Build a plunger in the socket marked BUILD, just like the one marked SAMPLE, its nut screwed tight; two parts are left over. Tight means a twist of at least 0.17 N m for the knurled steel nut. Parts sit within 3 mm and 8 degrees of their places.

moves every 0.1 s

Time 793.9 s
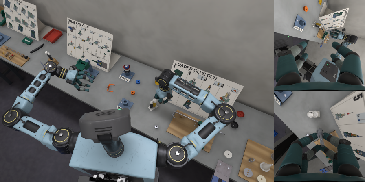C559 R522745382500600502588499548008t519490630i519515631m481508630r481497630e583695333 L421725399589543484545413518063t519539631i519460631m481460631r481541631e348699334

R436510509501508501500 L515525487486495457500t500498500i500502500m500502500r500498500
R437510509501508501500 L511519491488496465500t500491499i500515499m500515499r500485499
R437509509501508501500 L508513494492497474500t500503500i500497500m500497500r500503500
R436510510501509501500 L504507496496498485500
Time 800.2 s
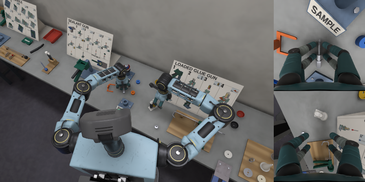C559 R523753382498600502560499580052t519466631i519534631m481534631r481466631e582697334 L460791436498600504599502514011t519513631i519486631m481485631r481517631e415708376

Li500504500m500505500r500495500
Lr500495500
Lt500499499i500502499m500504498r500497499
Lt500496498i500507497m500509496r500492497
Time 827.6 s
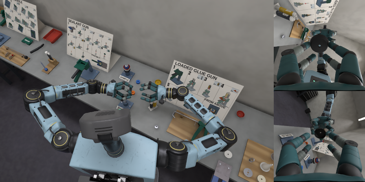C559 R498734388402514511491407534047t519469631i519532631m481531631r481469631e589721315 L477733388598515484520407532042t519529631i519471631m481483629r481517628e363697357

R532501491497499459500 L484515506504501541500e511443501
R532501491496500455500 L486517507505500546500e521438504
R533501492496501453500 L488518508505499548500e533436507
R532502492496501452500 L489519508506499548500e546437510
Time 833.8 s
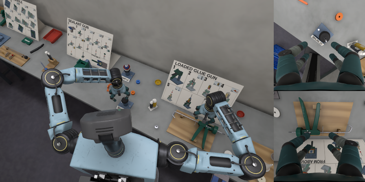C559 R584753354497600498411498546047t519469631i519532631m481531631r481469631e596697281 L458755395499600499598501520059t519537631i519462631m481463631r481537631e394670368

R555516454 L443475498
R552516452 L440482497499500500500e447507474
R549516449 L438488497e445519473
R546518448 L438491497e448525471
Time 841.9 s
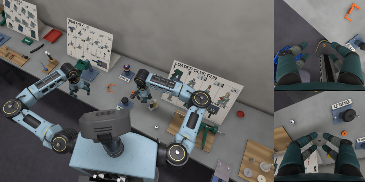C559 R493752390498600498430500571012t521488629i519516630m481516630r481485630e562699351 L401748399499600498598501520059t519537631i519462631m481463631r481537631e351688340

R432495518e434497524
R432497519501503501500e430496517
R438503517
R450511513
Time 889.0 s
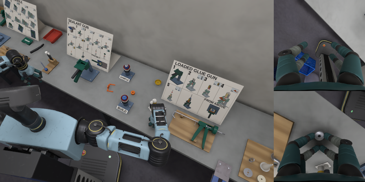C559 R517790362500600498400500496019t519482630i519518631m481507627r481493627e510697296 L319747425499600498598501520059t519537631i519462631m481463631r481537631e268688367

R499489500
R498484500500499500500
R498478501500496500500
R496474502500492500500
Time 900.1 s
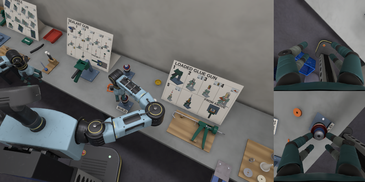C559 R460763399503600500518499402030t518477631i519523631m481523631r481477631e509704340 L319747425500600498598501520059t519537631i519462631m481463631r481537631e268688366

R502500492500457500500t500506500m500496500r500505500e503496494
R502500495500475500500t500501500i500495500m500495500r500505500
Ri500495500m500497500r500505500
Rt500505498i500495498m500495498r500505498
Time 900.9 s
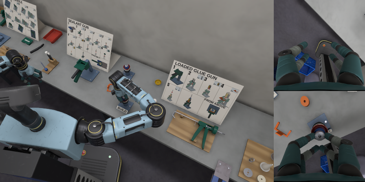C559 R460763397503600501554499416019t518484630i519519631m481506627r481493627e510703339 L319747425499600498598501520059t519537631i519462631m481463631r481537631e268688366

R499499500500505500500i500484494m500497499
R499499501500515500500m500497499
R498499504500531500500
R498499507501549500500
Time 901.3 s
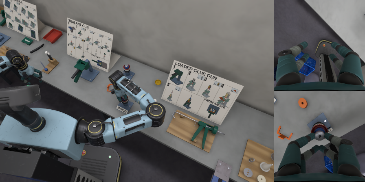C559 R460763398503600500546499411019t518484630i519519631m481506627r481493627e510704339 L319747425499600498598501520059t519537631i519462631m481463631r481537631e268688366

R499499509501562500500
R500499510501570500500
R502499510500572500500e497501507
R504499509500573500500e497498507
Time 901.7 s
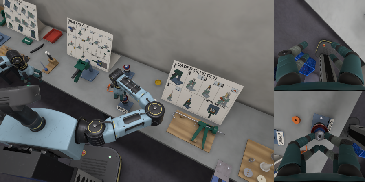C559 R461763402502600499468499405019t518484630i519518631m481506627r481493627e509705341 L319747425499600498598501520059t519537631i519462631m481463631r481537631e268688366

R506498508500573500500
R508498507500573500500
R510498505500573500500
R512499503500573500500
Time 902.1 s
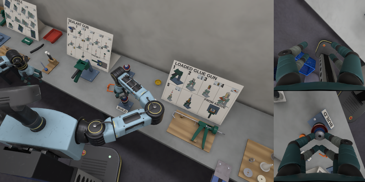C559 R464763404500600497408499461019t518484630i519518631m481506627r481493627e509704342 L319747425499600498598501520059t519537631i519462631m481463631r481537631e268688366

R512499500500573500500
R512499498500573499500
R511499496500573499500e504497492
R510499493500573500500
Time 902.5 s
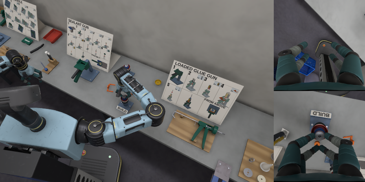C559 R467763403498600498406499533019t518484630i519518631m481506627r481493627e509705340 L319747425500600498598501520059t519537631i519462631m481463631r481537631e268688366

R508499491500573500500
R507499489500573500500
R505499488500573500500
R502499488500573500500
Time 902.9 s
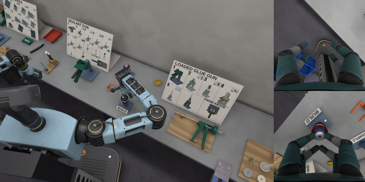C559 R470763400497600500472499596019t518484630i519518631m481506627r481493627e511704336 L319747425500600498598501520059t519537631i519462631m481463631r481537631e268688366

R499499488500573500500
R497499488500573500500e502497495
R495499489500573500500
R494499490500574501500
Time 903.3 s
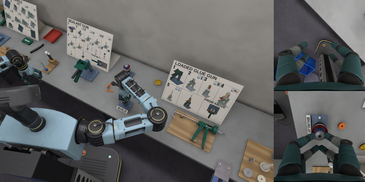C559 R468763396499600502553499585019t518484630i519518631m481506627r481493627e511704334 L319747425499600498598501520059t519537631i519462631m481463631r481537631e268688366

R492499491500574501500
R491499493500573500500
R489499495500573500500
R489499498500573500500
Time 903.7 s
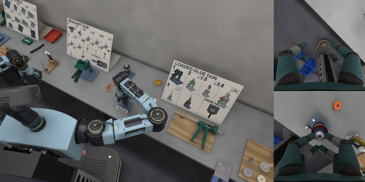C559 R465763395501600503599499517019t518484630i519518631m481506627r481493627e511705334 L319747425499600498598501520059t519537631i519462631m481463631r481537631e268688366

R489499500500566500500t500505499i500491497m500498499r500502499e498499508
R492499501500552500500t500501500i500501500m500499500r500499500e498500507
R495499500500529500500t500498500i500502500m500502500r500498500
R500499499500503500500t500496499i500504500m500504500r500496500
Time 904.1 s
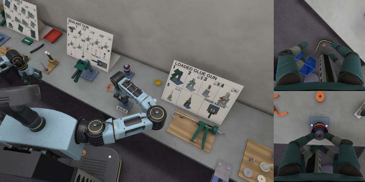C559 R462763396502600502589499455022t518482631i519520631m481506627r481491628e511705336 L319747425499600498598501520059t519537631i519462631m481463631r481537631e268688366

R504499498500476500500t500493500i500506500m500511502r500490502
R508500498500453500500t500494500m500513503r500488503
R510500498500438501500t500497501i500502500m500512503r500489503
R511500500500431501500m500509502r500493502
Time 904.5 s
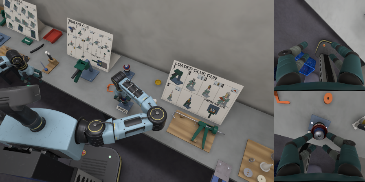C559 R464763395501600502600499495033t518476631i519525631m481518630r481481630e511705334 L319747425500600498598501520059t519537631i519462631m481463631r481537631e268688366

R511499502500428500500i500499500r500495501
R510499504501427500500e501497498
R509499506500427500500m500502500e501496500
R507499508500427500500
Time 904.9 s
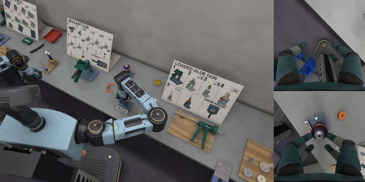C559 R467763395499600502571500571033t518476631i519525631m481523631r481477631e511704333 L319747425499600498598501520059t519537631i519462631m481463631r481537631e268688366

R505500509500427500500
R503500510500427500500
R500500510500427500500
R498499510500427500500
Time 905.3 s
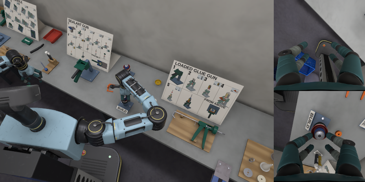C559 R469763399497600500494500600032t518476631i519524631m481524631r481476631e511704335 L319747425499600498598501520059t519537631i519462631m481463631r481537631e268688366

R496499510501427500500e496499511
R493499509501427500500
R492499507501427500500
R490500505500427500500
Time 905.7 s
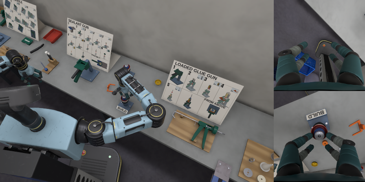C559 R468763402498600499422499562032t518476631i519524631m481524631r481476631e510704339 L319747425499600498598501520059t519537631i519462631m481463631r481537631e268688366

R489500503500427500500
R489500500500427500500
R489500498500427500500e497499507
R489500496500427500500e499497504
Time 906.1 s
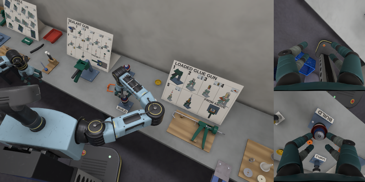C559 R465763404500600497401499483032t518476631i519524631m481524631r481476631e509705342 L319747425499600498598501520059t519537631i519462631m481463631r481537631e268688366

R490499493500427500500e499497503
R491499491500427500500e500498501
R493499490500427500500e500499500
R495499489500427500500e503499495
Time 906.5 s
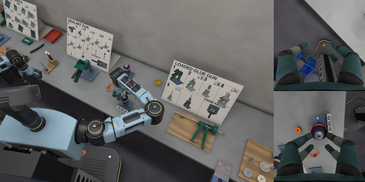C559 R461763402502600498448499415032t518476631i519524631m481524631r481476631e509704342 L319747425499600498598501520059t519537631i519462631m481463631r481537631e268688366

R498499488500427500500e503499494
R500500487500427500500e504498492
R502500489500435500500t500506500i500495500m500491500r500505500
R502499491500449500500
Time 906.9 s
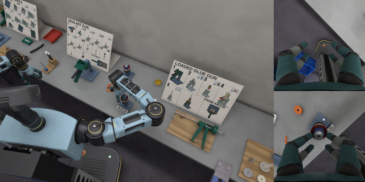C559 R460763399503600500527499404031t518477631i519524631m481523631r481477631e509704340 L319747425500600498598501520059t519537631i519462631m481463631r481537631e268688366

R502499494500466500500t500506500i500495500m500496500
Rt500505500i500495500m500496500r500505500
R501500498t500501499i500495500r500505500
Rt500502499i500497499m500498500r500502500
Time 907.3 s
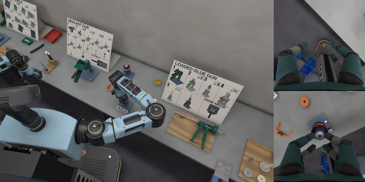C559 R460763397503600501554499416021t518482632i519519632m481516631r481483631e510703338 L319747425500600498598501520059t519537631i519462631m481463631r481537631e268688366

Rt500506498i500492497m500494498r500506498
Rt500511496i500487495m500489495r500511495
R500500499500501500500t500512496i500485494m500487495r500512495
R499499501500510500500i500484494m500490496r500510496
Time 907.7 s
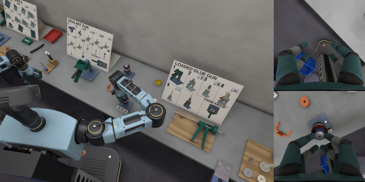C559 R460763397503600501554499416019t518484631i519518631m481507627r481492628e510703338 L319747425499600498598501520059t519537631i519462631m481463631r481537631e268688366

R498499503500522500500r500505498
R498500506500540500500m500496498
R498500508500556500500
R499500509501567500500e497501507
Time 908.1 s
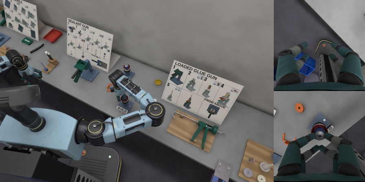C559 R460763399503600499518499402019t518484631i519518631m481506627r481493627e509704340 L319747425499600498598501520059t519537631i519462631m481463631r481537631e268688366

R501500510501571500500e497500507
R503500510501573500500e498500505
R505500509500573500500e498500505
R507500508500573500500
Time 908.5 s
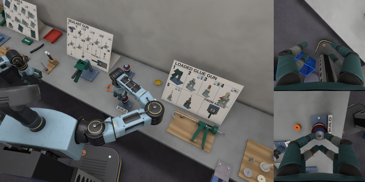C559 R461763403502600498449499414019t518484631i519518631m481506627r481493627e509704342 L319747425499600498598501520059t519537631i519462631m481463631r481537631e268688366

R509500506500573500500
R511500504500573500500
R512500501500573500500
R512500499500573500500
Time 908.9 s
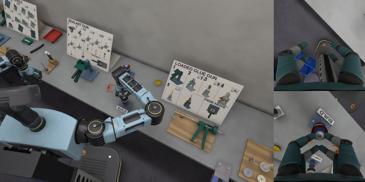C559 R465763404499600497400499492019t518484631i519518631m481506627r481493627e509705342 L319747425500600498598501520059t519537631i519462631m481463631r481537631e268688366

R511499497501573500500
R511500495500573500500e504498491
R510500492500573500500e503497492
R508500491500573500500e503497492
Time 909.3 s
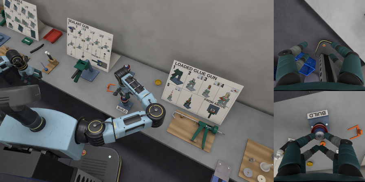C559 R469763402497600499427499569019t518484631i519518631m481506627r481493627e510704338 L319747425500600498598501520059t519537631i519462631m481463631r481537631e268688366

R506500489500573500500e504498490
R503500488500573500500
R501500488500573500500
R499500488500573500500
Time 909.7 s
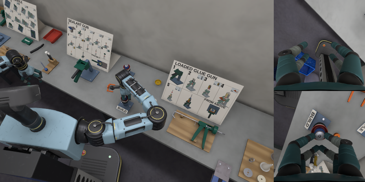C559 R469763398497600501503499600019t518484631i519518631m481506627r481493627e511704335 L319747425500600498598501520059t519537631i519462631m481463631r481537631e268688366

R496500488500573500500
R494500489500573500500
R492500490499574500500
R491500492499574500500e499499503
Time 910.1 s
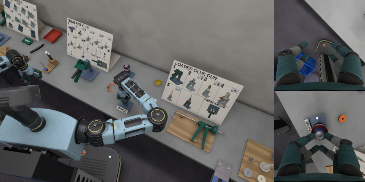C559 R467763395499600503577499564019t518484631i519518631m481506627r481493627e511705333 L319747425499600498598501520059t519537631i519462631m481463631r481537631e268688367

R490500494500573500500
R489500497500573500500
R489500499500571500500t500508498i500487496m500497499r500503499
R491500500500559500500t500503500i500496499m500499500r500501500
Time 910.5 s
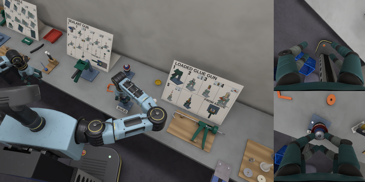C559 R463763395501600502599499486019t518483631i519518631m481506627r481493627e511705335 L319747425500600498598501520059t519537631i519462631m481463631r481537631e268688367

R494500500500542500500t500499500i500501500m500501500r500499500
R498500499500515500500t500497500i500503500m500503500r500497500
R502500498500490500500t500495499i500505500m500505500r500495500
R506500498500464500500t500493500i500507500m500512502r500489502
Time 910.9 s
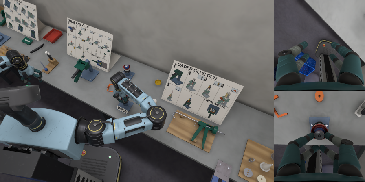C559 R462764395502600502591499458025t518480631i519521631m481508627r481490628e511706336 L319747425500600498598501520059t519537631i519462631m481463631r481537631e268688366

R509500498500445501500i500504500m500513503r500488503
R511500499500434501500t500498500i500501500m500512503r500490503e503496493
R512499501500429500500r500493502e503495494
R511499503500427500500m500505501e501496498
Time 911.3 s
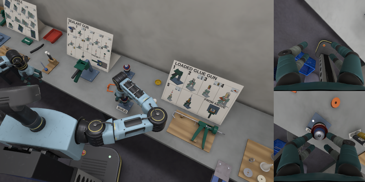C559 R465764395500600502597500525033t518475631i519525631m481521631r481479631e511705334 L319747425499600498598501520059t519537631i519462631m481463631r481537631e268688366

R510499505500427500500e500498500
R508499508500427500500e500499502
R506500509500427500500r500499500e498500506
R504500510500427500500e498500507
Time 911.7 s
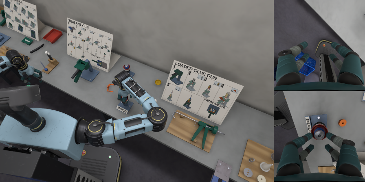C559 R469764396498600501546500589033t518476631i519524631m481524631r481477631e511704334 L319747425499600498598501520059t519537631i519462631m481463631r481537631e268688366

R502500510500427500500
R499499511500427500500
R497499510501427500500
R495499509501427500500
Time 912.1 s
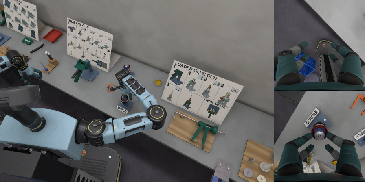C559 R469764400497600499464500593033t518476631i519524631m481524631r481476631e510704337 L319747425499600498598501520059t519537631i519462631m481463631r481537631e268688366

R493500508500427500500
R491500506500427500500e496499511
R489500504500427500500
R488500502500427500500
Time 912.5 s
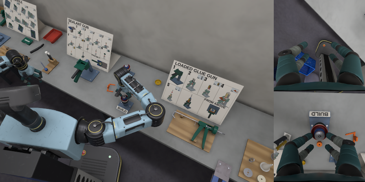C559 R467764403498600498406499535033t518476631i519524631m481524631r481476631e509705340 L319747425499600498598501520059t519537631i519462631m481463631r481537631e268688366

R488499499500427500500
R489499497500427500500
R490499495500427500500
R491500492500427500500e500497501
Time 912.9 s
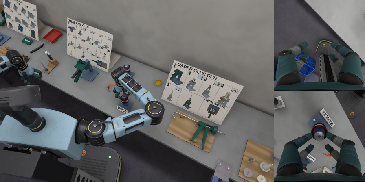C559 R463764404501600497412499453033t518476631i519524631m481524631r481476631e508705342 L319747425499600498598501520059t519537631i519462631m481463631r481537631e268688366

R492500491500427500500
R494499489500427500500
R496499488500427500500
R499499487500427501500
